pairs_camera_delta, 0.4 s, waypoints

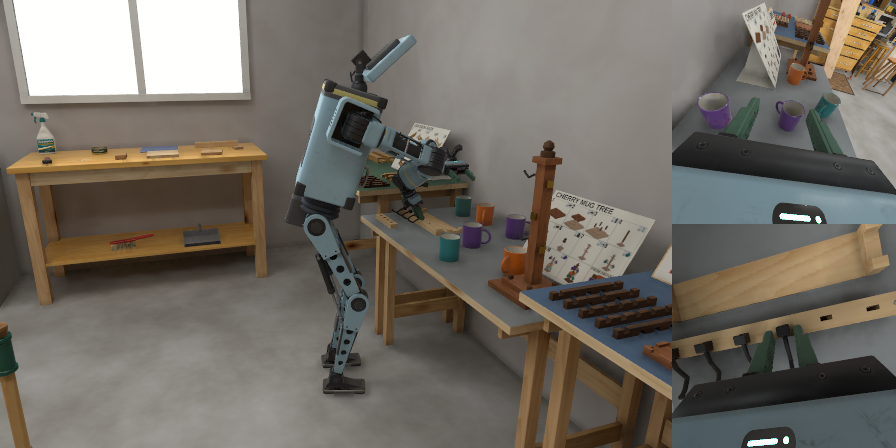R 390 -37 2350, 45 80 40, 31 28 -91, 27. L 560 -198 2198, 29 56 -78, -95 8 -29, 66. Base. Camera 706, 0 -96 -29

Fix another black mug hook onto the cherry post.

R: position x=+0 y=-3 z=-1 grip=-27 | base forward=+0 left=+0 turn_left=+0.0
